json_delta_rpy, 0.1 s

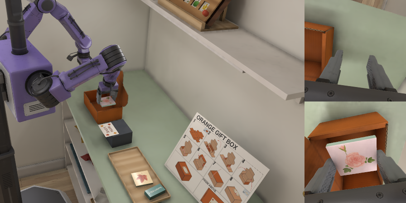R 462 -32 918, 3 25 -97, -99 13 0, 79. L 457 225 946, 0 0 -100, 13 99 0, 48. Base. Camera -310 -1351 1874, 54 65 -53, 80 -59 9

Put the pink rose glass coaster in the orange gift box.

{"right": {"position": {"x": 4.9, "y": 22.7, "z": -1.5}, "grip": 0.74}}
